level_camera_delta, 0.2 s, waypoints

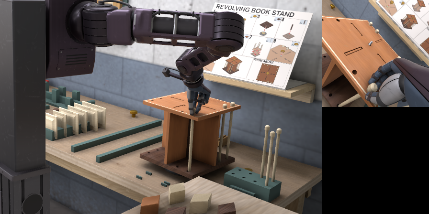R 135 434 1519, -1 100 1, 49 0 87, 12, tips 12 27 105, 21 52 105, 5 50 104, -8 36 47, -18 35 43. Base. Camera 696, 2 27 96, 100 -6 0

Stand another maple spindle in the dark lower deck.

R500500500500500500514t500492499i500509500m500509500r500499500l501498502 B500500500
